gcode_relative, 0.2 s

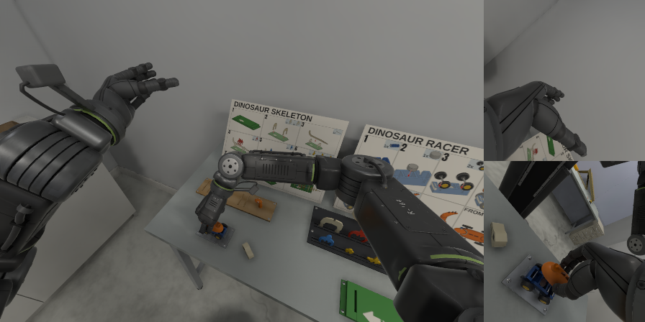R 423 22 71, 16 19 -97, -81 59 -2, 23, tips 12 19 105, 19 55 105, 5 56 105, -8 36 47, -18 35 43. L 493 63 468, 52 -85 11, -85 -52 2, 81, tips 13 10 103, 18 -89 104, 3 -89 105, -11 -90 102, -24 -88 86. Base. Camera 136 -15 577, 72 -14 -68, -18 -98 0

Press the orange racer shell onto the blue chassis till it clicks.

T1 G91 G1 X1.2 Y-1.5 Z-1.9 A-0.3 B0.1 C0.0 S8.3
